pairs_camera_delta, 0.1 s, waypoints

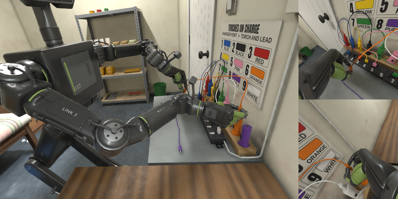R 335 38 534, 97 -3 24, 24 39 -89, 1, tips 17 34 106, 19 56 108, 7 45 63, -10 43 56, -22 41 51. L 182 -57 769, 40 90 17, -62 41 -67, 5, tips 12 -32 125, 16 -59 126, 7 -44 64, -10 -42 57, -22 -41 51. Base. Camera 1241, -11 -89 -44

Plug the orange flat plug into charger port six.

R: position x=+0 y=+0 z=-1 rotation rx=-0.1 ry=-0.3 rz=-0.1 grip=-1 thumb thumb_x=+1 thumb_y=+4 thumb_z=-1 index index_x=+1 index_y=-5 index_z=-3 middle middle_x=+0 middle_y=+0 middle_z=+1 ring ring_x=+0 ring_y=+0 ring_z=+0 little little_x=+0 little_y=+0 little_z=+0 | L: position x=+0 y=+0 z=+0 rotation rx=+0.1 ry=+0.0 rz=+0.0 grip=-5 thumb thumb_x=+3 thumb_y=-9 thumb_z=-2 index index_x=+1 index_y=+9 index_z=-3 middle middle_x=+0 middle_y=+0 middle_z=+0 ring ring_x=+0 ring_y=+0 ring_z=+0 little little_x=+0 little_y=+0 little_z=+0 | base forward=+0 left=+0 turn_left=+0.0
